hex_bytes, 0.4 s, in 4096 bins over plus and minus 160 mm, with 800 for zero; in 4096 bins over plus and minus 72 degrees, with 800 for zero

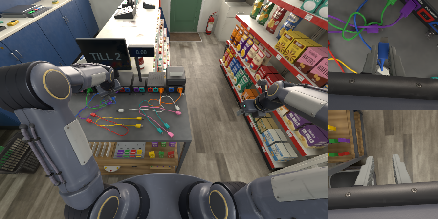R 382 495 367, -1 94 34, 100 0 1, 31. L -304 540 522, -20 94 28, 81 0 58, 17. Base. Head 0 52. Camera 1505, 0 79 62, 100 0 0

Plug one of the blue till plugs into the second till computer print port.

800800800800800800B7D816AEA8F36DF7F8B29FFF800800800800800
